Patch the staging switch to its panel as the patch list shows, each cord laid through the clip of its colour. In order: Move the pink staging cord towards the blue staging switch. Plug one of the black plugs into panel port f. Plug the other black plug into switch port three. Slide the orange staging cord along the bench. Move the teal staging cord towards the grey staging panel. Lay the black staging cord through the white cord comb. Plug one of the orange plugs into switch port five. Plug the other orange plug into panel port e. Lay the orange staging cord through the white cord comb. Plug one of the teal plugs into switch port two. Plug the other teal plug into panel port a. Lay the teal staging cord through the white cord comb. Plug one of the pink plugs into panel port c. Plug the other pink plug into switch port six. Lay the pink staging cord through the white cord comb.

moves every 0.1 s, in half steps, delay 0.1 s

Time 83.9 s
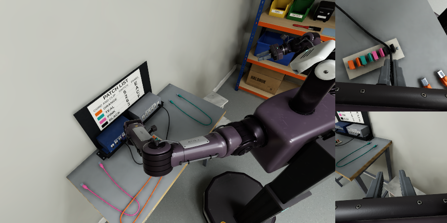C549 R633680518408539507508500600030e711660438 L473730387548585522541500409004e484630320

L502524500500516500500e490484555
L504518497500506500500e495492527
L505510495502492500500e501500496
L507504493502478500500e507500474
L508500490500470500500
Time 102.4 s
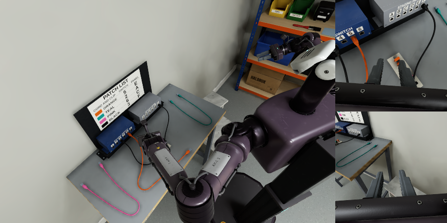C549 R633681518408539507508500600030e711660438 L462708393484573567597501523030e509625287

L553504480502534498500e513494494
L553506478502534500500
L555506478500536500500
L555508480500536500500
L553508480502536500500
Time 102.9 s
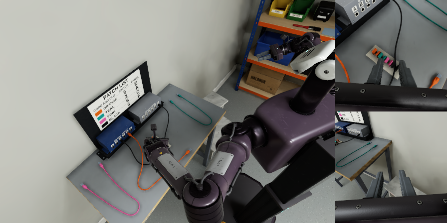C549 R633681518408539507508500600030e711660438 L477709387507572569599500489030e513621286

L553510478502536498500
L553512476500536498500
L553512476500536500500
L553512476502536500500e488492512
L555514476502536500500e486494513
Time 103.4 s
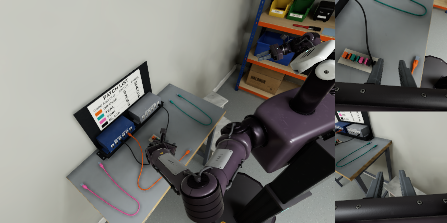C549 R633681518408539507508500600030e711660438 L492713381531572563590500456030e512617289

L555516476500534498500
L551514478500532498500
L543512480500530500500
L528508485500520500500
hold
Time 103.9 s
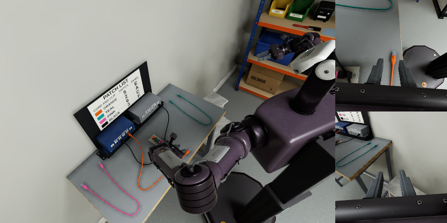C549 R633681518408539507508500600030e711660438 L506717375550571549570500429030e508614294

hold
hold
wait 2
L500500500
hold
hold
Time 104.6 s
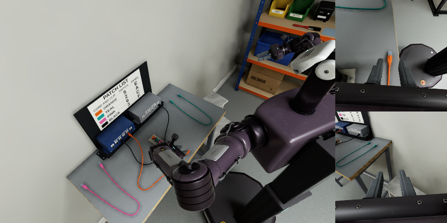C549 R633681518408539507508500600030e711660438 L507717375551571549569500428030e508614294

L507520505502500500496
L515540514
L520556521500498500500
L523562524500496500500
L520552519
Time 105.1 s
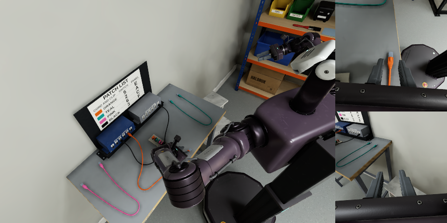C549 R633681518408539507508500600030e711660438 L510727379551570549570500428026e502619296

L514538512
L511528506
L509524504
L505514503
hold
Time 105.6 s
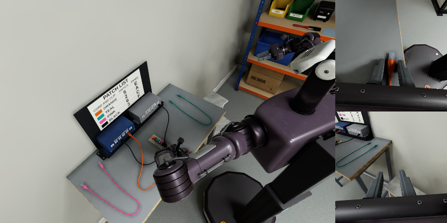C549 R633681518408539507508500600030e711660438 L513736382551570550570500429026e495626301

hold
L500502500500500500474
hold
hold
hold
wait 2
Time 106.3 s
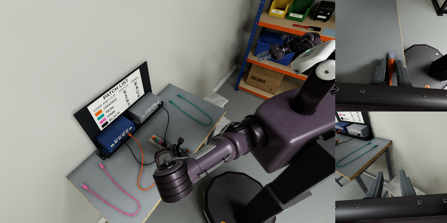C549 R633681518408539507508500600030e711660438 L513736382551570550570500429014e495626301

hold
hold
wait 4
L501480504500496500500e512496488
L496454511500492500500e524486477
L488428523502486500500e535476469
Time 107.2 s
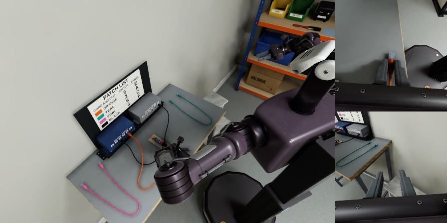C549 R632681518408539507508500600030e711660438 L513733383549570551572500430013e496625300

L481416532504478497500e541478468
L477426541506472497500
L474444549506468497500
L471460554506466497500
L469472552506464497500
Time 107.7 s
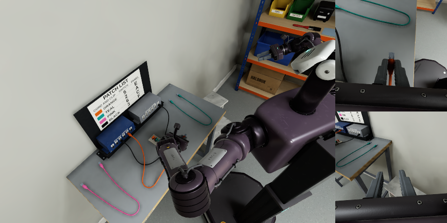C549 R633681518408539507508500600030e711660438 L506714396535567565588500453013e506622291

L471480550506464497500
L473486550504464499500
L474490549504466499500
L474492547506466499500e479530508
L472496548506464501500
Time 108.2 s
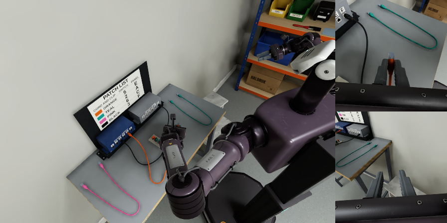C549 R633681518408539507508500600030e711660438 L499711409515564575598500481013e503626292

L472498548504464501500
L472500546504464501500
L472498546504466501500
L474498545504466501500
L473498543504464501500
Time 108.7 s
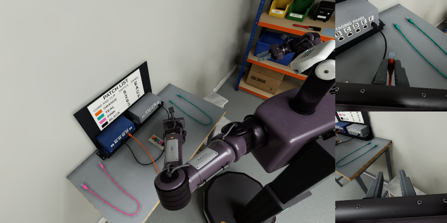C549 R633681518408539507508500600030e711660438 L492710423488561578599500515013e495634299

L471498544506464501500
L471496544506464501500
L471496544505466503500
L471498542503466504500
L473502542503464504500
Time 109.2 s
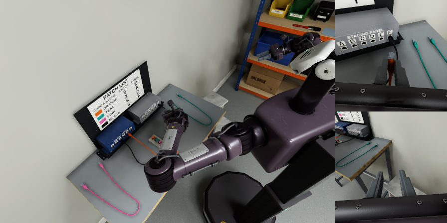C549 R633681518408539507508500600030e711660438 L484710436462557573588500547013e485643313

L473508542505464503500
L472522538505472503500
L475536529502480502500
L483546517500488500500
L489544508
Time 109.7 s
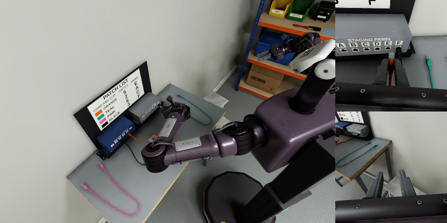C549 R633681518408539507508500600030e711660438 L477716447443554562573500568013e479653333

L494526501
hold
hold
hold
hold
L485502507
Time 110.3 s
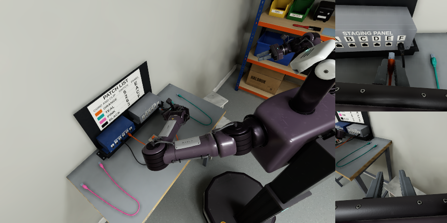C549 R633681518408539507508500600030e711660438 L476721447442554561573500569013e479656336

L471506518
L473506517e497500519
L482502511
L489500506
L492498503
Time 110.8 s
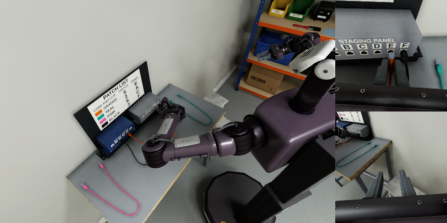C549 R633681518408539507508500600030e711660438 L470723451442554561573500569013e479656338

L494498501
L496500501
L496502501
L496506499
L493506497
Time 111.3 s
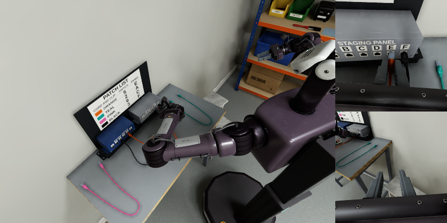C549 R633681518408539507508500600030e711660438 L469723452442554561573500569013e479656339

L493504497
L493502495
L493500495498498500500
L496498499491494494500
L496494501485486484500
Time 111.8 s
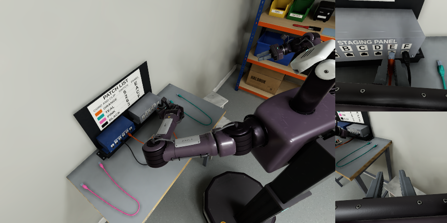C549 R633681518408539507508500600030e711660438 L469723452443557559572500570013e479656340

L496492503482480479500
L495490505482480479500
L495490505487486484500
L493492505495494493500
L494492503
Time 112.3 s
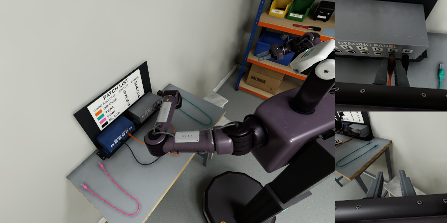C549 R633681518408539507508500600030e711660438 L469722453447573542562500578013e479659352

hold
L494494501502500502500
hold
hold
L491494504
L487492508
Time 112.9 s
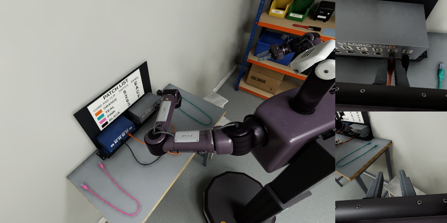C549 R633681518408539507508500600030e711660438 L469722453447574542562500578013e479659352

L486492511
L482492511
L476492515
L473490519
L471490520
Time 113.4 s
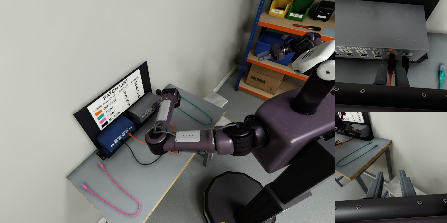C549 R633680518408539507508500600030e711660438 L467722454448575541563501578013e479659353

L475492517
hold
L478492512
L487494506
L498494498
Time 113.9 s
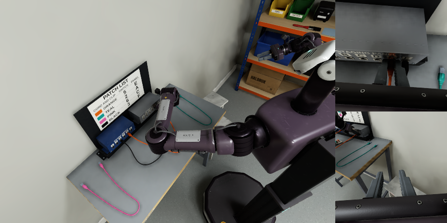C549 R633681518408539507508500600030e711660438 L466722455448575541563501578013e479659354

L500496498
L500496498
hold
hold
R520498486500502500500 L498496498500500502510
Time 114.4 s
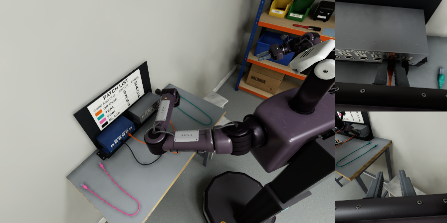C549 R633681518408539507508500600030e711660438 L466722455447574542562500578013e479659353

R540498476500506500500 L500496498500500502507
R551498470502508500500e547472447
R553498468502508502500e552450438
R551498468500508502500e545428437
R551500466500506500500e534408441 L505490493
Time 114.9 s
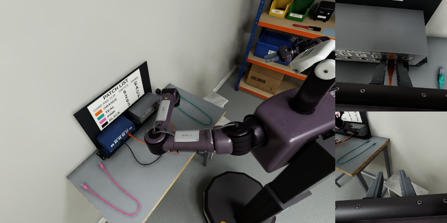C549 R645681512409539513514500599030e721653426 L466721455446573542562500578020e479659353

R554500464500506500500e522406443 L512478488
R564496462502510502500 L516468485502500500510
R558498463500508500500 L525460481502510502500
R551498468500506500500 L535452479503522506500
R533500480500504502500 L536454483505530507500
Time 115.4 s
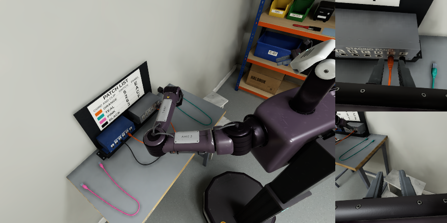C549 R659680503410540519521500598030e727631410 L471714451448572546566500575030e479657350

R513500492 L530464488507534505500
L527474491507536505500
L525474493509536506500
L527472491509536504500
R499498496 L528472489509536504500
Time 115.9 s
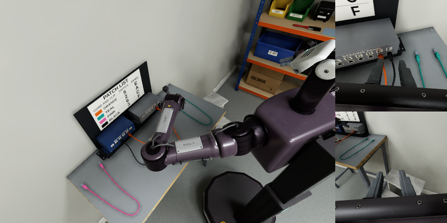C549 R663681502410539520522500598030e728629407 L480704449464565567589500547030e479649329

L528472489511536504500
L528472489511536502500
L529472491511536502500
L529474491511536502500
L530474488511536502500
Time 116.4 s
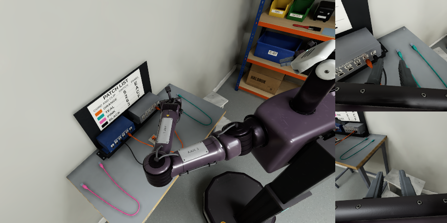C549 R663681502410539520522500598030e728629407 L488696446488557582599501514030e484643316

L530472486510536500500
L530472486510536498500
L530474486510536498500e510496478
L530474484510536498500e509500482
L530472484510536498500
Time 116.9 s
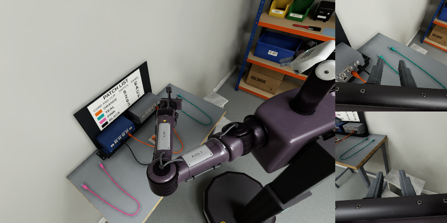C549 R663681502410539520522500598030e728629407 L496690443515550586599500483030e487640309

L532470484512536498500
L532472484509536496500
L530474484509534494500
L528476485509532494500
L518484489506522497500
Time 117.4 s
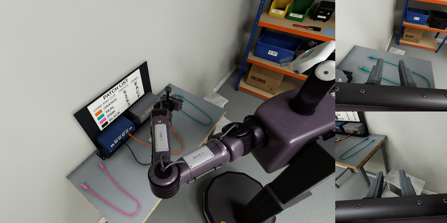C549 R662681502410539520522500598030e728630406 L504682439544541580588500452030e488640308

L507492495
hold
hold
hold
B500504504
B499513513
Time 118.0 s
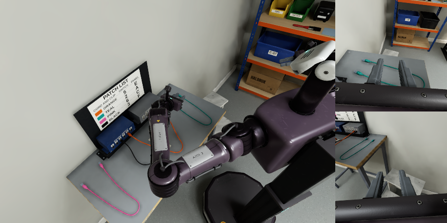C549 R662681502410539520522500598030e728630406 L506681438550539578584501446030e488640308

B498525526
L490502492 B496535538
B494545549
B492552556
B492557562
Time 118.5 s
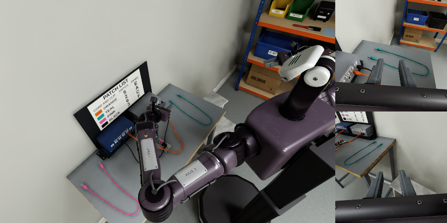C549 R632681499408539510510500599030e708629411 L484681419540539583590500456030e480640287

R504498497 B491560566
B491561567
B491559565
B491556561
B492550556
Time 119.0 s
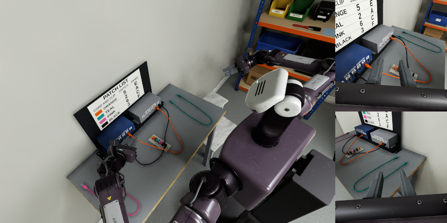C549 R567681481409539487486500599030e662630415 L443681366519539590598500479030e473640238

B494543548
B496534538
B497523525
B499512513
hold
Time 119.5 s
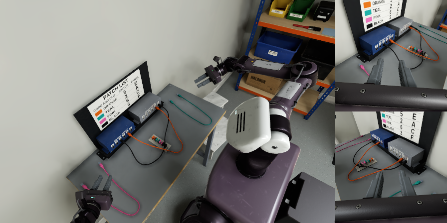C549 R526680458412539472469500595030e631630410 L424681324503539592600500496030e475640203

hold
hold
hold
hold
hold
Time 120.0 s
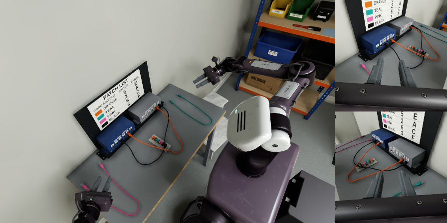C549 R527681460412539471469500595030e631630411 L425681325503539592600501497030e475640203

hold
hold
hold
R490508479502504498492
R478518457501508494500
